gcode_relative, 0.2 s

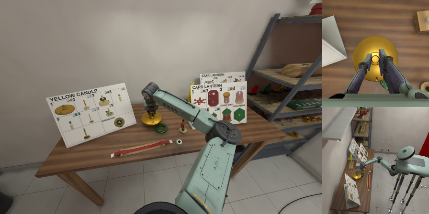R 824 65 872, 43 6 -90, 15 -99 0, 19. Base. Camera 244 0 1346, 81 0 -59, 0 -100 0

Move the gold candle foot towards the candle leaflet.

G91 G1 X-26.4 Y2.4 Z0.8 A0.0 B-0.1 C2.5 S0.1
